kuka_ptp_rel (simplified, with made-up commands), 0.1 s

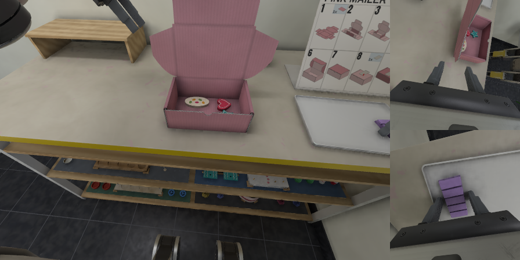R joints 82 69 -84 63 -92 87 -9, 456 -547 16, 0 0 -100, -3 100 0, 61. L joints 104 18 -86 16 123 -106 -79, 598 209 224, -5 -58 -82, -100 -3 8, 50. Torso joints 351. Base. Head 5 50. Camera 117 7 369, 64 6 -77, 9 -100 0

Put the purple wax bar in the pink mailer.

R: GRIP(58.3)
